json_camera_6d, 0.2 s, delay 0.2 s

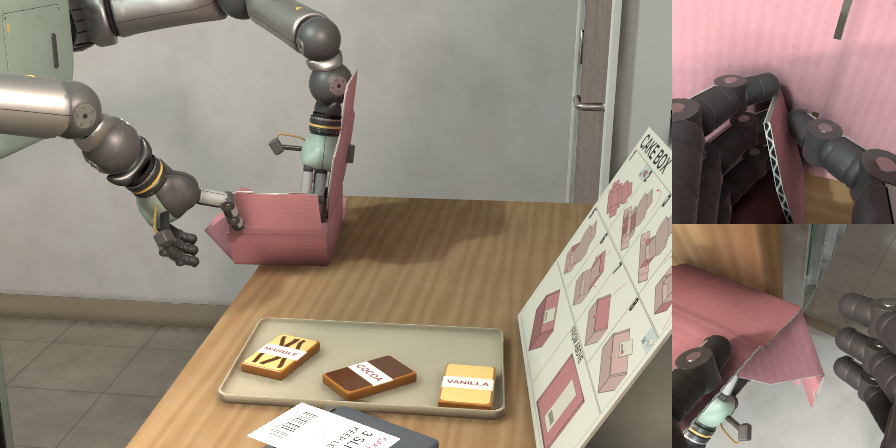R -187 17 1418, 49 52 70, -86 45 26, 66, tips 0 -43 144, 23 41 146, 0 41 146, -23 40 146. L -35 -16 1667, -11 97 22, -1 -22 97, 0, tips 0 10 143, 23 -12 146, 0 -6 147, -23 1 143. Base. Camera 508, -2 -95 -30
{"right": {"position": [-0.187, 0.017, 1.418], "rotation": [0.175, 0.724, -0.667, -0.855, 0.447, 0.262], "gripper": 0.066, "thumb": [0.000, -0.043, 0.144], "index": [0.023, 0.041, 0.146], "middle": [0.000, 0.041, 0.146], "ring": [-0.023, 0.040, 0.146]}, "left": {"position": [-0.035, -0.016, 1.667], "rotation": [-0.994, -0.107, -0.039, -0.014, -0.224, 0.974], "gripper": 0.000, "thumb": [0.000, 0.010, 0.143], "index": [0.023, -0.012, 0.146], "middle": [0.000, -0.006, 0.147], "ring": [-0.023, 0.001, 0.143]}, "base": [0.000, 0.000, 0.000]}

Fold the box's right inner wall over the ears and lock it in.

{"right": {"position": [-0.185, 0.016, 1.442], "rotation": [0.136, 0.627, -0.767, -0.772, 0.553, 0.314], "gripper": 0.066, "thumb": [0.000, -0.043, 0.144], "index": [0.023, 0.041, 0.146], "middle": [0.000, 0.042, 0.147], "ring": [-0.023, 0.041, 0.146]}, "left": {"position": [-0.036, -0.005, 1.672], "rotation": [-0.991, -0.129, -0.043, -0.012, -0.233, 0.972], "gripper": 0.000, "thumb": [0.000, 0.001, 0.139], "index": [0.023, -0.008, 0.144], "middle": [0.000, 0.002, 0.143], "ring": [-0.023, 0.003, 0.144]}, "base": [0.000, 0.000, 0.000]}
